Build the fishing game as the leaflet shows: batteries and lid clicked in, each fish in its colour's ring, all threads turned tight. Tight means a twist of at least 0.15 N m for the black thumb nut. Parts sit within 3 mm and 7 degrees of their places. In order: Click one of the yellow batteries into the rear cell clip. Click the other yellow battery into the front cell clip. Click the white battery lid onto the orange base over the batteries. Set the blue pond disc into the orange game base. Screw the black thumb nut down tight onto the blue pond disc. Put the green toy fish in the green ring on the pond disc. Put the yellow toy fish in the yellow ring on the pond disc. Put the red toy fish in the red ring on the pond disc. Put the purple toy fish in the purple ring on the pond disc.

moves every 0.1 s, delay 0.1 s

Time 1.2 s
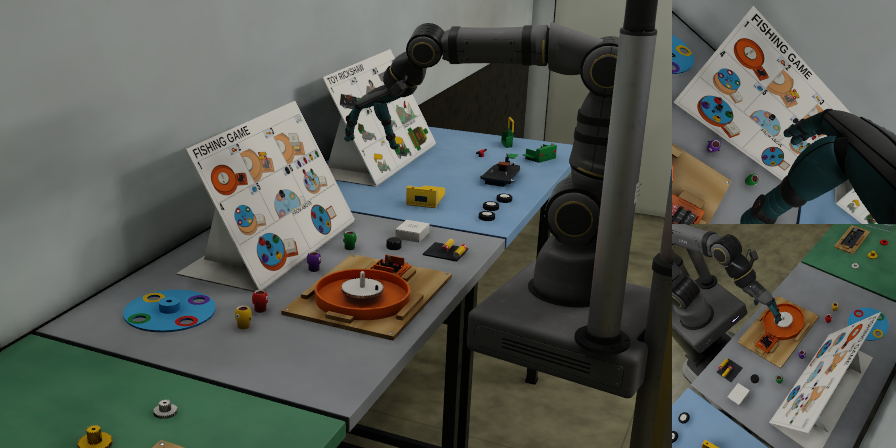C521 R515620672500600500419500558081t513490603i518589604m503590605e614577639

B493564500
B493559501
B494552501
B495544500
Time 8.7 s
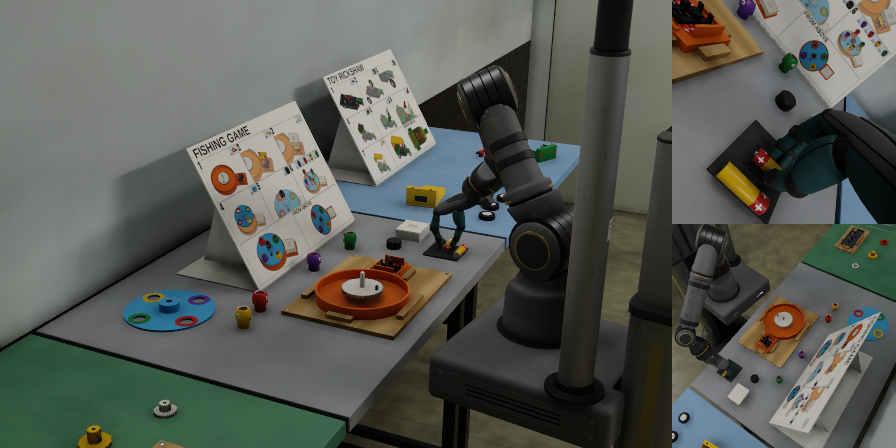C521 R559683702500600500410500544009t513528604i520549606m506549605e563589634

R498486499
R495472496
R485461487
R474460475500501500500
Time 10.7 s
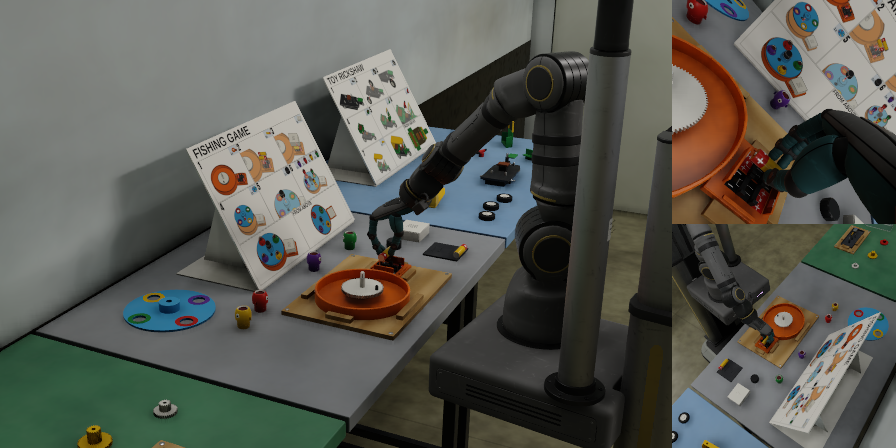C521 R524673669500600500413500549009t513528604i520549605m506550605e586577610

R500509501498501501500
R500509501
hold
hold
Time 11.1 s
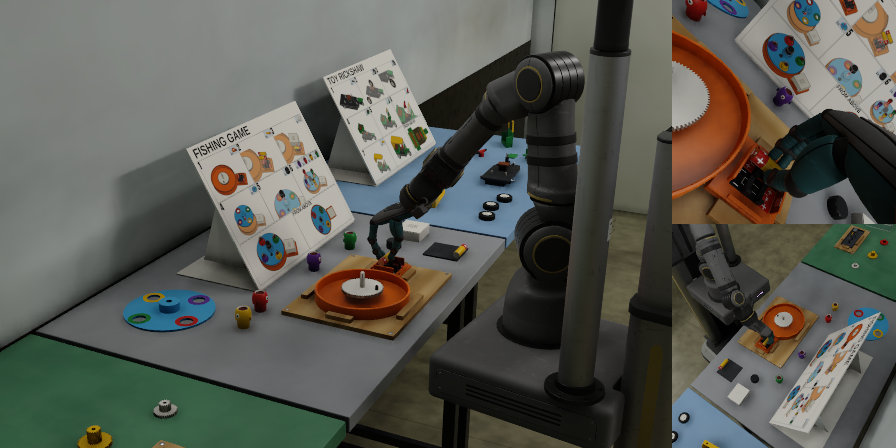C521 R524676669499600498413500550009t513528604i520549605m506550605e583577611

hold
hold
Rt501503500i500499500
Rt499500500i500499500m500499500
Rt500499500i500501500m500501500
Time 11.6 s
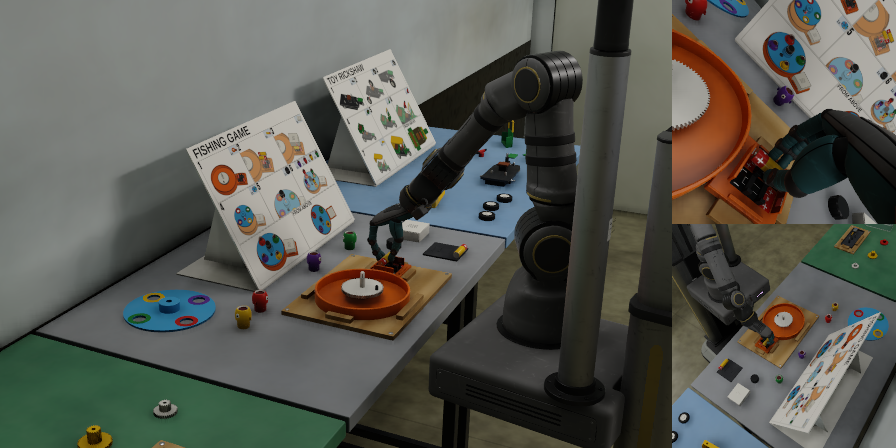C521 R524676669499600498413500550009t513528605i520549605m506550605e582577611

Rt500498500i500502500m500502500
Rt500498500i500503500m500503500
Rt500497500m500503500
Rt500499500
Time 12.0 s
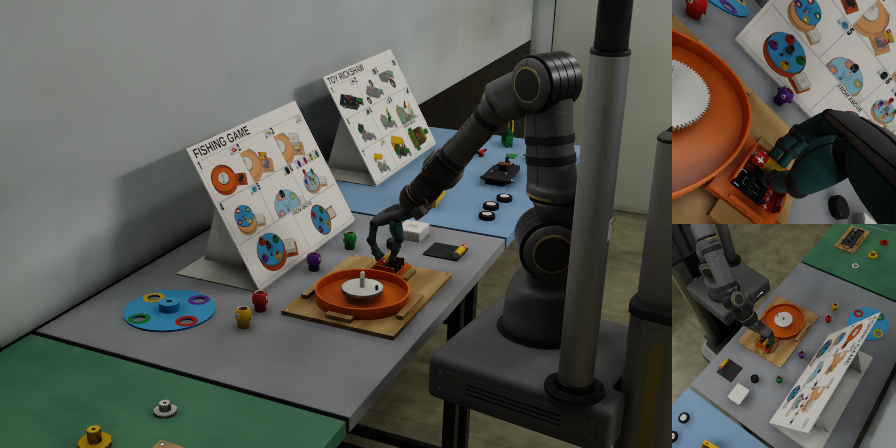C521 R524676669499600498413500550013t513526605i520551606m506552605e582577611

hold
hold
hold
R500498500500500499500
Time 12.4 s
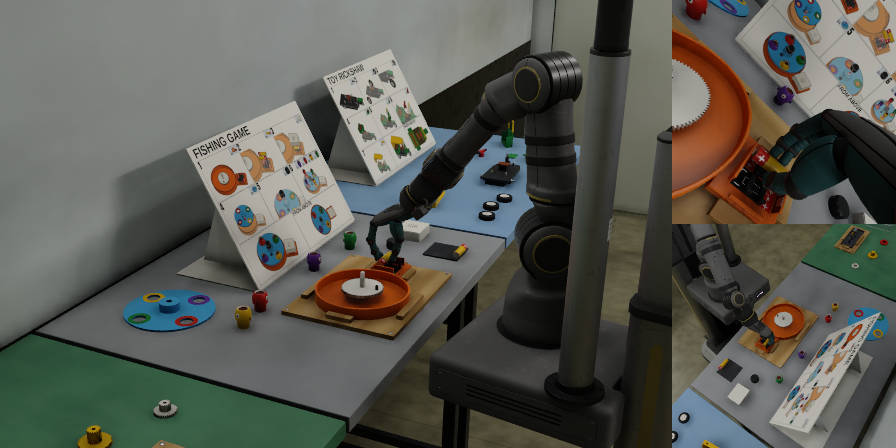C521 R524676669499600498413500550016t513525605i520553606m506554605e582577611

R501494500501500499500
R501492500502500499500
R501494500i500501500
hold
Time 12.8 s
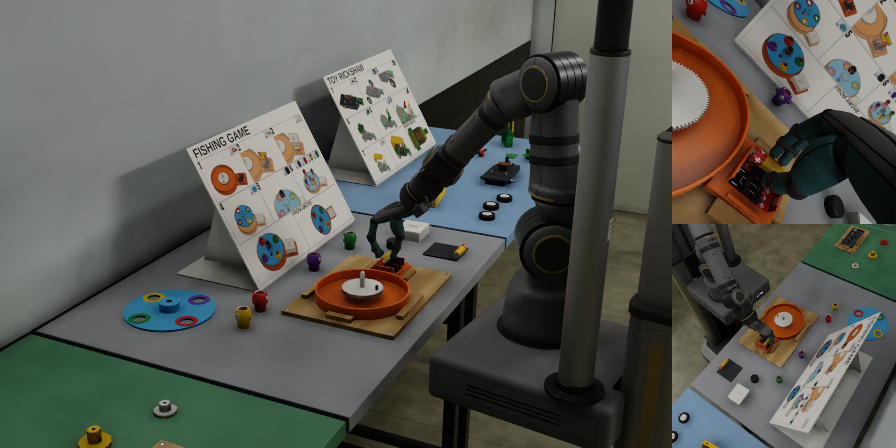C521 R525674669500600499413500550016t513525605i520553606m506554605e584577610

hold
hold
Rt500504500i500496500m500497500
Rt500506500i500494500m500495500
Rm500495500
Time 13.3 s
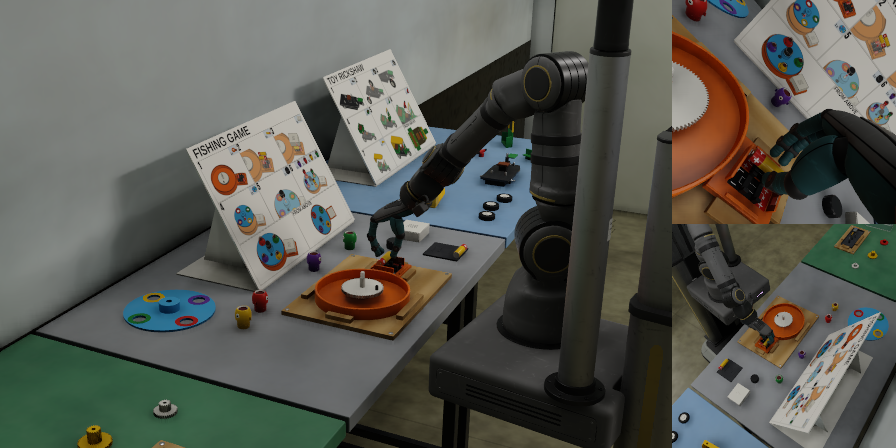C521 R525674669500600500413500550015t513525605i520553606m506553605e585577610

Rt500505499i499496499m499497499
Rt501511497i499494498m499495498
R500504501t500501500i500499500m500498500
R500508501
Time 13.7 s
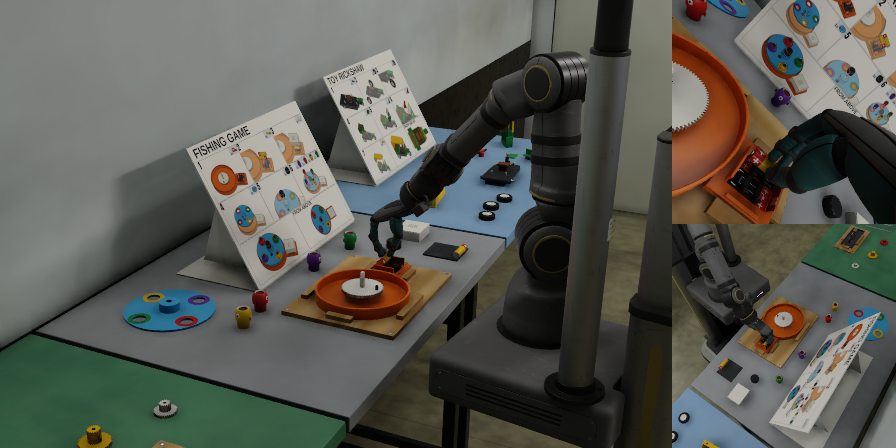C521 R525674669500600500413500550002t513533604i520546605m505548605e585577610

R500512500i500503500
R500513500i500502500
Ri500502500m500501501
R502508499
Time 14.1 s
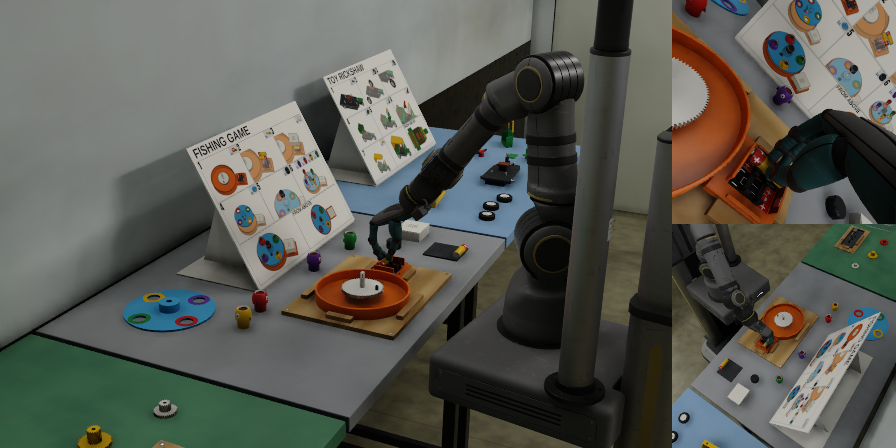C521 R524676669499600500413500550002t513532605i520547605m506546604e582577611

hold
Ri500499500m500503504
Ri500499500m500504505
R503505498t500496500i500503500m500508505
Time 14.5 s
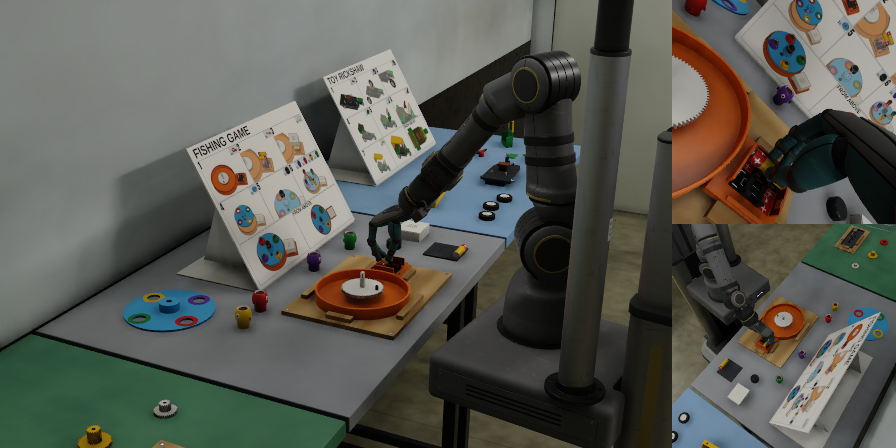C521 R524676669499600500413499550003t513531605i520548605m505546602e581577611

R503494498t500489499i500509500m500515505
R505481500t500487499i500509500m499519505
R516471510t500492500m499517504
R531469522500500500500t500498500m500502499e536501497
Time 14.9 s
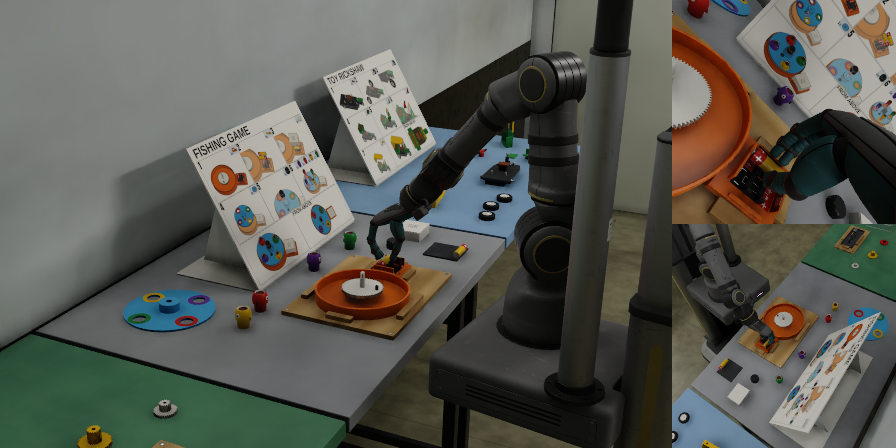C521 R525674668500600500413500549021t513523604i520555605m505558607e585577610

R545478532500499499500m501495498e527501500
R552488536500498499500e515501504
R555496538
R555502536499498499500e469498508
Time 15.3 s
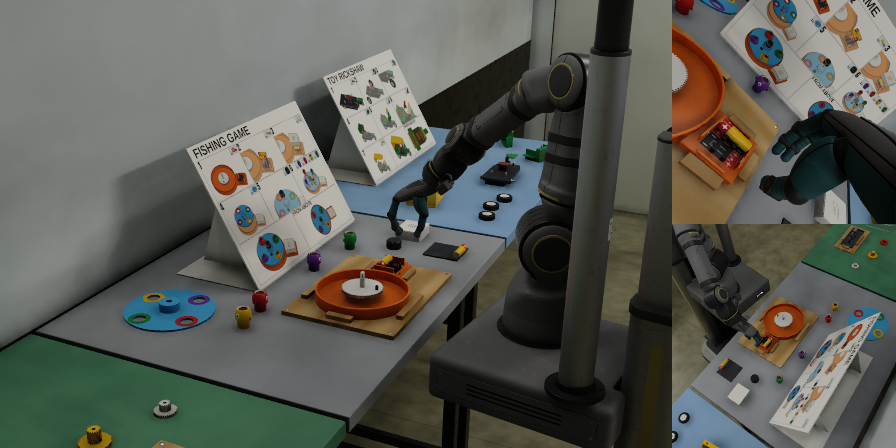C521 R538666677500600500413500549025t513521604i520557605m505559606e596578610

R548505532e432501509
R538507528501499500500e421506515
R531511525e438512524
R527518521501499500500
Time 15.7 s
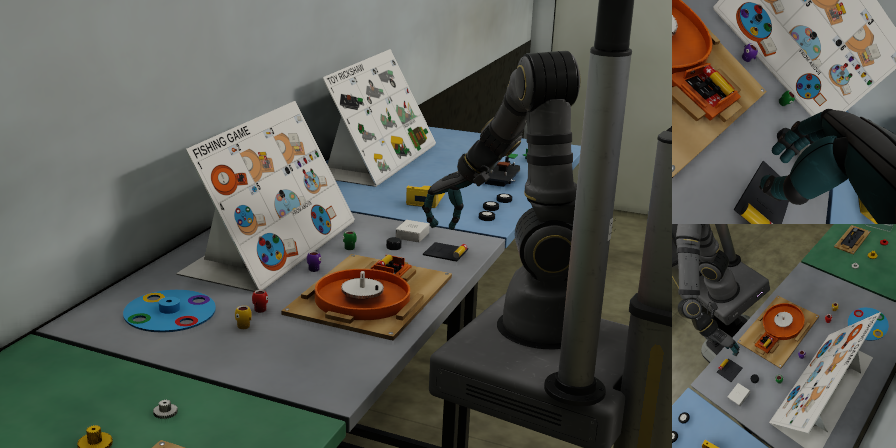C521 R556666688501600499412501547024t513521604i520557605m506558606e579578613

R523527516
R515527511
R508519505
hold
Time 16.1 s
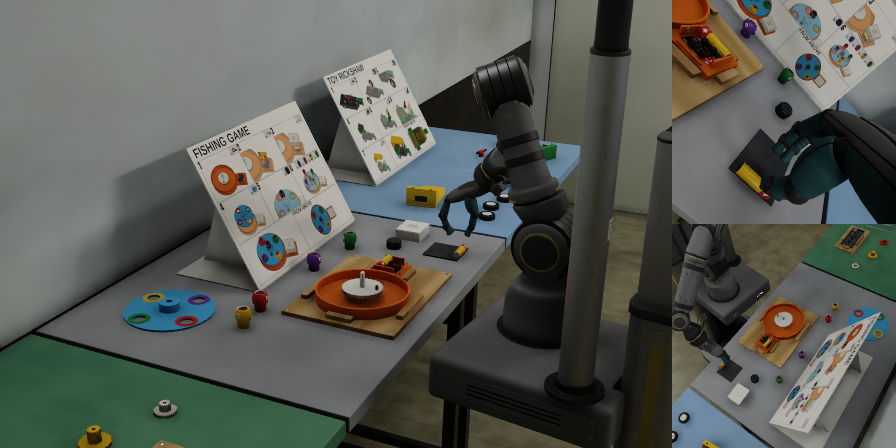C521 R564674694500600500411501546024t513521604i520557605m506558606e567583625

hold
hold
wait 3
R499499501
hold
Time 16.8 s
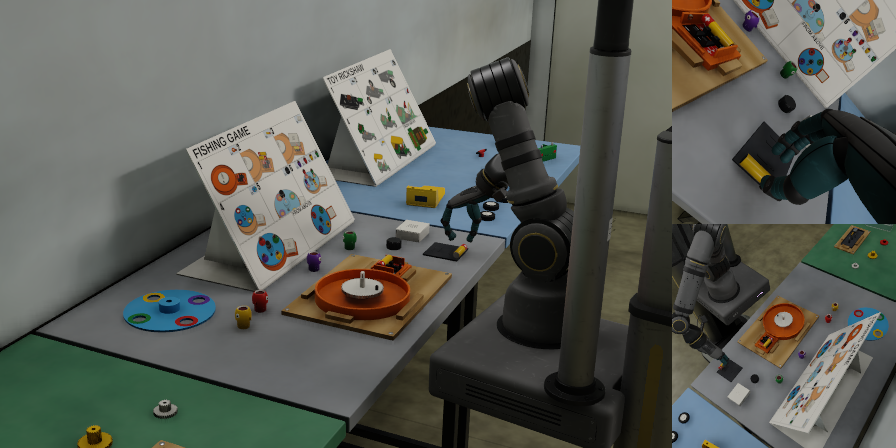C521 R565676695501600500411501546024t513521604i520557605m506558606e566584626

hold
hold
R500507500500500501500
R500514500
R500518500
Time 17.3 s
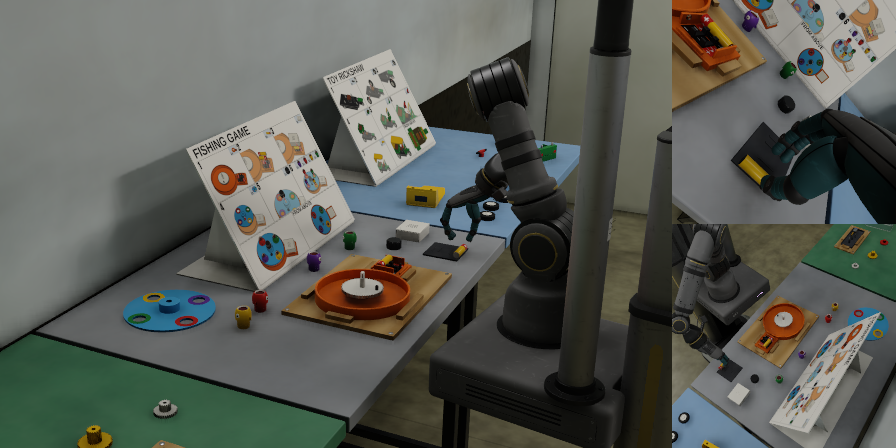C521 R565677695500600500411500546024t513521604i520557605m506558606e566584626

R500517501
R500511500
R500506500
hold
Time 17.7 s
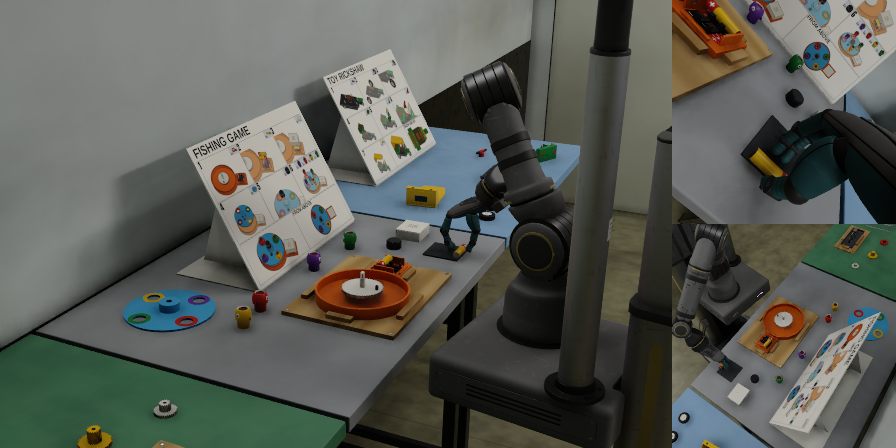C521 R565682695500600500411500546024t513521604i520557605m506558606e564587630

hold
hold
Rt500501500i500497500m500496499
Rt500503500i500495500m500494499
Rm500494500
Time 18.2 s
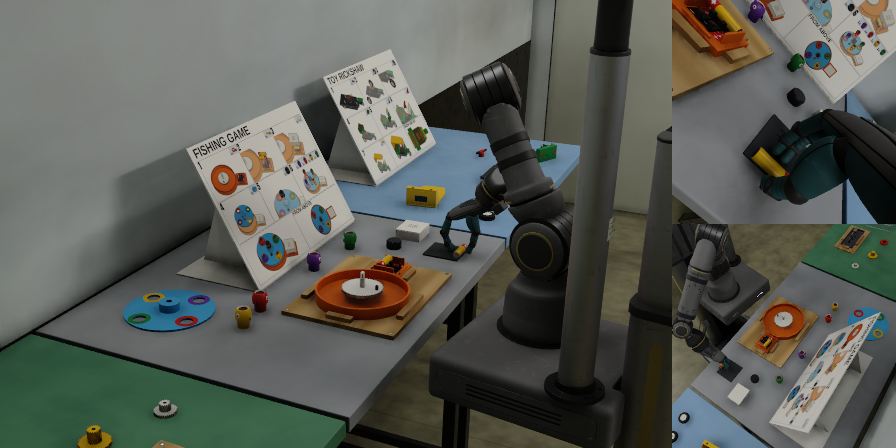C521 R565683695500600500411500546023t513521604i520557605m506557606e564587631

Rt500503500i500495500m500495500
Rt500503500i500495500m500495500
Rt500503500i500495500m500495500
Rt500503500i500495500m500495500
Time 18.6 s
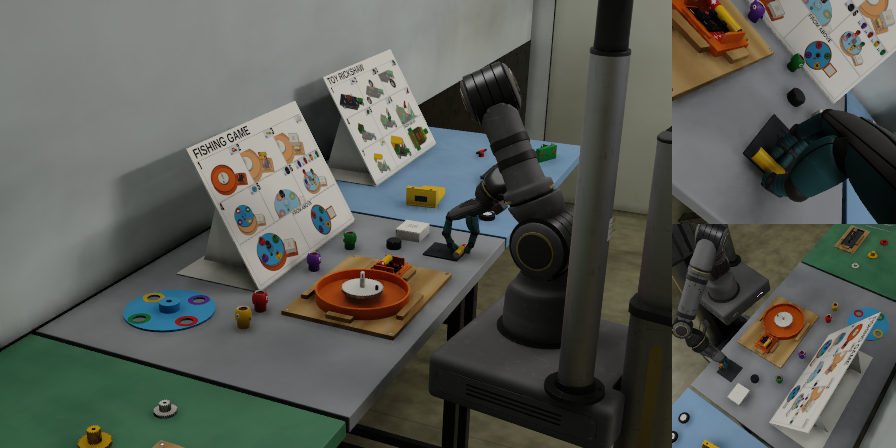C521 R565683695500600500411500546013t513525604i520551605m506550605e564587631

Rt500499500i500496500m500499500
Rt500503499i500498499m500498499
Rt500505499
Rt501507499i499498499m500497499
